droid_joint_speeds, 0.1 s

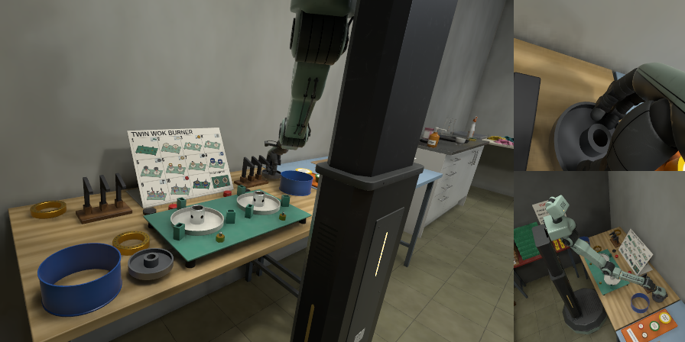R joints 45 42 44 12 -51 -20, 647 -493 41, 0 0 -100, 87 -49 0, 54, tips 19 19 149, 31 93 150, 8 92 150, -13 48 79. Torso joints 675. Base. Camera -390 589 503, 70 -65 -30, -66 -75 10

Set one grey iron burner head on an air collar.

[0.00, 0.00, 0.00, 0.00, 0.00, 0.00, 0.57, 0.000, 0.025, 0.000, 0.000, -0.030, -0.005, 0.005, -0.028, -0.002, 0.000, 0.000, 0.000, 0.000, 0.000, 0.000, 0.00]
